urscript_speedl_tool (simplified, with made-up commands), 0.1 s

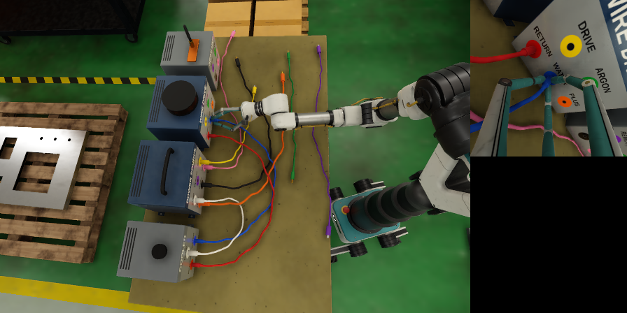R -213 1040 529, -93 38 2, -16 -45 88, 11, tips 0 -14 198, 9 6 197, -9 4 198. Base. Camera 1089, -11 94 32, 99 12 0

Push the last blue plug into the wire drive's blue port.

speedl(in_tool([0.039, 0.024, -0.067, -0.06, -0.05, 0.04]), a=5)
rq_move(237)
set_thumb([0.000, 0.000, 0.000])
set_index([0.008, 0.011, 0.001])
set_middle([0.000, 0.000, 0.000])
set_base([0.000, 0.000, 0.00])
